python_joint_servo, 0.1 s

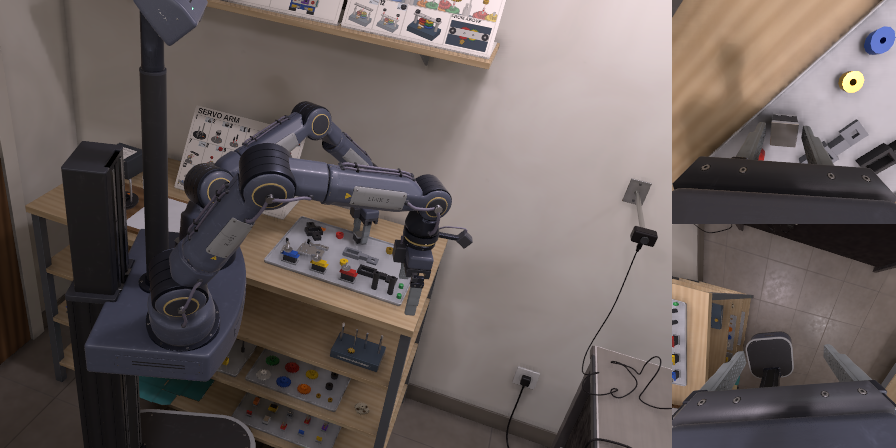R joints -16 30 -7 71 -16 82 13, 528 -189 359, 0 0 -100, 0 -100 0, 110. L joints 32 56 -9 64 -12 49 -6, 507 520 34, 0 0 -100, 39 -92 0, 50. Torso joints 583. Base. Camera 272 -1218 1136, 7 85 -52, 99 -1 13
right.servo_j([-0.283, 0.527, -0.125, 1.246, -0.285, 1.438, 0.221])
right.gripper.move(0.110)
left.servo_j([0.551, 0.974, -0.156, 1.112, -0.201, 0.861, -0.111])
left.gripper.move(0.050)
torso.move(0.583)
base.move(0.000, 0.000, 0.000)

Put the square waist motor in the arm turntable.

left.servo_j([0.552, 0.975, -0.154, 1.110, -0.203, 0.863, -0.119])
left.gripper.move(0.022)
